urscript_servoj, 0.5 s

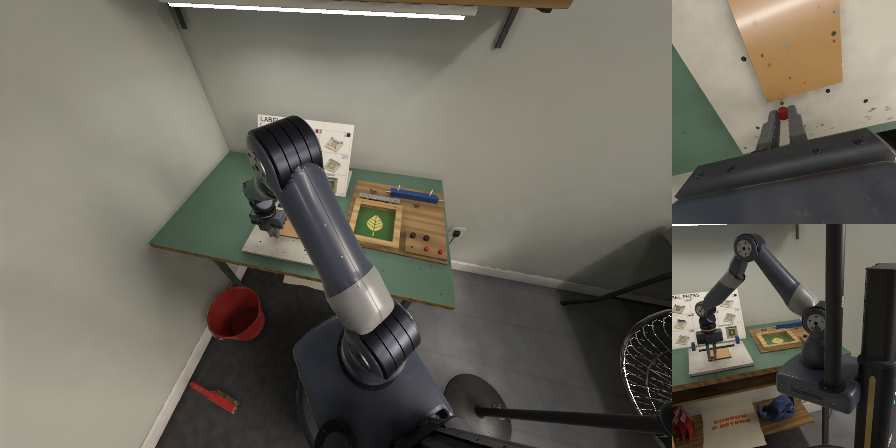R joints -13 50 80 0 49 51, 545 113 53, 1 0 -100, -62 -79 0, 14. Torso joints 510. Base. Camera 9 121 729, 56 -27 -79, -44 -90 0
servoj([-0.2288, 0.8803, 1.4043, -0.0015, 0.8499, 0.8930])
rq_move(221)
set_torso([0.510])
set_base([0.000, 0.000, 0.0000])

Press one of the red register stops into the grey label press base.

servoj([-0.2253, 0.8942, 1.3944, -0.0014, 0.8458, 0.8893])
rq_move(255)
